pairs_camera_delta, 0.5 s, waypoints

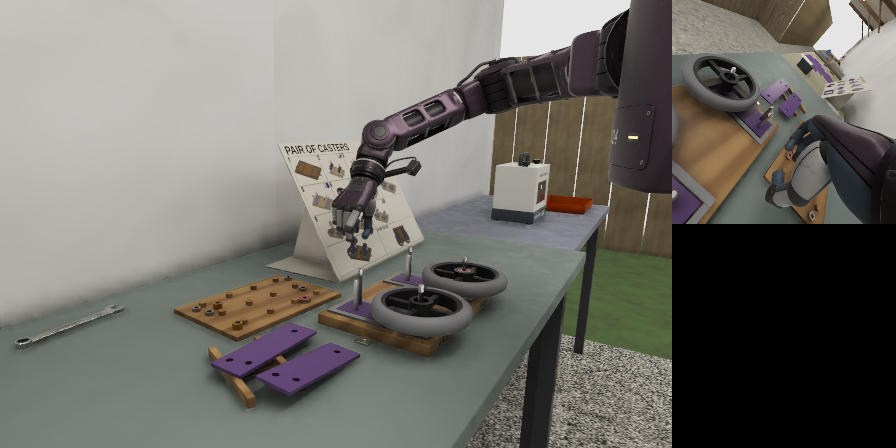R 42 33 831, -1 98 20, -50 17 -85, 18, tips 14 18 90, 14 61 92, 5 36 63, -8 34 55, -18 33 50. Base. Camera 307, 1 -98 -21

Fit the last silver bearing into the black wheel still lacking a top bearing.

position x=-1 y=+0 z=-1 rotation rx=+0.0 ry=+0.0 rz=+0.0 grip=-1 thumb thumb_x=+0 thumb_y=+0 thumb_z=+0 index index_x=+0 index_y=+0 index_z=+0 middle middle_x=+0 middle_y=+0 middle_z=+0 ring ring_x=+0 ring_y=+0 ring_z=-1 little little_x=+0 little_y=+0 little_z=+0 | base forward=-12 left=-68 turn_left=+10.5
